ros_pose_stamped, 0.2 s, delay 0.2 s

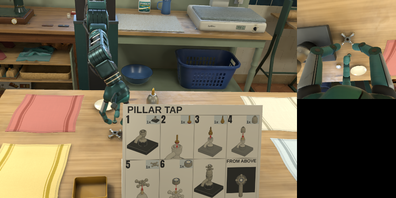R 570 48 72, 1 0 -100, -65 -76 0, 37, tips 0 -27 153, 23 13 152, -23 13 152. Base. Camera 1394 -32 716, -81 19 -55, 19 98 7
pose: {position: {x: 0.5696, y: 0.0477, z: 0.0720}, orientation: {x: 0.938, y: -0.347, z: 0.004, w: 0.001}}
gripper: {position: 0.0367}
thumb: {thumb_x: 0.0000, thumb_y: -0.0270, thumb_z: 0.1526}
index: {index_x: 0.0231, index_y: 0.0133, index_z: 0.1522}
middle: {middle_x: -0.0229, middle_y: 0.0132, middle_z: 0.1523}
base: {forward: 0.0000, left: 0.0000, turn_left: 0.000}

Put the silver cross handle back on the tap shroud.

pose: {position: {x: 0.5704, y: 0.0448, z: 0.0404}, orientation: {x: 0.935, y: -0.355, z: -0.001, w: -0.003}}
thumb: {thumb_x: 0.0000, thumb_y: -0.0265, thumb_z: 0.1525}
index: {index_x: 0.0236, index_y: 0.0131, index_z: 0.1523}
middle: {middle_x: -0.0232, middle_y: 0.0132, middle_z: 0.1524}
